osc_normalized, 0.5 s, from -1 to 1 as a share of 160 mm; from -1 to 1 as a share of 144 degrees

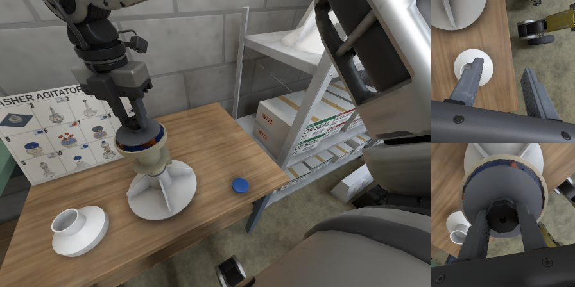R 450 -3 298, 0 0 -100, -56 -83 0, 32. L 339 216 319, -12 -32 -94, -93 36 0, 46. Base. Camera 112 -37 516, 63 -32 -71, -45 -89 0

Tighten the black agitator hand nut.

[0.000, 0.000, 0.000, 0.003, 0.001, -0.414, 1.00, 0.000, 0.000, 0.000, 0.000, 0.000, 0.000, 0.16, 0.000, 0.000, 0.000]
